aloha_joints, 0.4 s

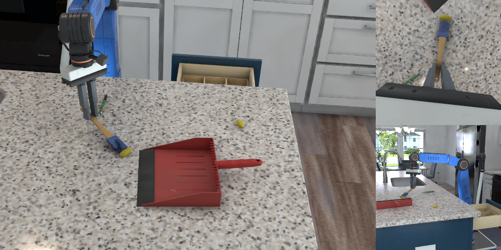R joints 87 3 84 5 89 -45, 328 -646 972, 10 -8 -99, -67 -74 0, 16. Camera 660 -1980 1849, -2 83 -56, 100 6 5
[1.515, 0.044, 1.464, 0.092, 1.548, -0.782, 0.13]

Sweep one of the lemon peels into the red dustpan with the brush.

[1.536, 0.130, 1.360, 0.107, 1.589, -1.025, 0.00]
